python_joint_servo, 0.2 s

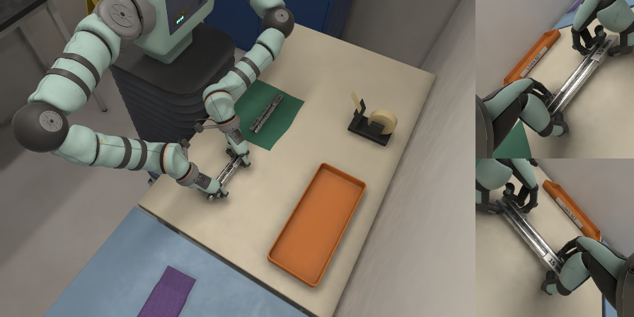R joints 58 91 -100 124 11 -33 107, 367 -333 -1, -2 9 -100, 99 17 0, 15, tips 14 20 90, 14 58 91, 5 38 53. L joints 77 -5 -90 78 56 -89 127, 370 -206 0, -2 -9 -100, -98 22 0, 16, tips 14 -20 90, 14 -60 91, 5 -38 53. Torso joints 271. Base. Camera 659 -655 883, -28 44 -85, 85 53 -1
right.servo_j([1.005, 1.585, -1.751, 2.169, 0.196, -0.570, 1.864])
right.gripper.move(0.015)
right.move_thumb(0.014, 0.020, 0.090)
right.move_index(0.014, 0.058, 0.091)
right.move_middle(0.005, 0.038, 0.053)
left.servo_j([1.337, -0.090, -1.576, 1.358, 0.972, -1.549, 2.220])
left.gripper.move(0.016)
left.move_thumb(0.014, -0.020, 0.090)
left.move_index(0.014, -0.060, 0.091)
left.move_middle(0.005, -0.038, 0.053)
torso.move(0.271)
base.move(0.000, 0.000, 0.000)

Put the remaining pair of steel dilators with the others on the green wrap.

right.servo_j([1.039, 1.616, -1.760, 2.200, 0.242, -0.568, 1.829])
right.gripper.move(0.000)
right.move_thumb(0.014, 0.026, 0.088)
right.move_index(0.015, 0.052, 0.089)
left.servo_j([1.349, -0.076, -1.555, 1.396, 0.994, -1.583, 2.229])
left.gripper.move(0.001)
left.move_thumb(0.013, -0.026, 0.088)
left.move_index(0.014, -0.055, 0.089)
